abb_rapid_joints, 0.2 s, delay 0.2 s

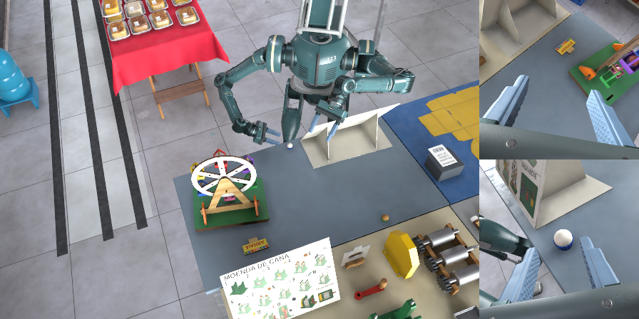R joints 13 58 -31 107 -60 64 -82, 356 -159 63, -7 90 -42, 100 7 0, 48. L joints 112 27 -82 82 -97 69 32, 608 51 424, 65 -34 -68, -46 -89 0, 68. Torso joints 334. Base. Camera 1655 69 1631, -58 -20 -79, -21 97 -9
T_ROB_R: MoveAbsJ [12.9,58.0,-31.1,107.3,-60.3,64.1,-81.7], vmax, fine, tool0;
T_ROB_R: g_MoveTo 47.5;
T_ROB_L: MoveAbsJ [112.0,27.3,-82.4,82.1,-96.6,68.8,32.2], vmax, fine, tool0;
T_ROB_L: g_MoveTo 67.8;
Set_torso [334.0];
Set_base [0.0,0.0,0.0];

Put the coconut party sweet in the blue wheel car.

T_ROB_R: MoveAbsJ [13.5,52.3,-35.7,106.6,-66.7,59.4,-79.6], vmax, fine, tool0;
T_ROB_R: g_MoveTo 41.5;
Set_base [0.1,-0.1,0.0];
